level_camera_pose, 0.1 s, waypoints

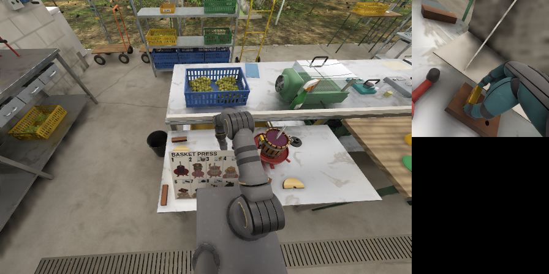R 122 755 413, 20 98 0, 0 1 -100, 22, tips 13 15 105, 12 63 106, 5 37 62. Base. Camera 807, 0 82 58, 100 0 0
R531689353520598500500501400022t500500500i500500500m500500500 B500500500

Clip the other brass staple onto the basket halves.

R531688353520598500500501400004t504541482i506460481m500500495
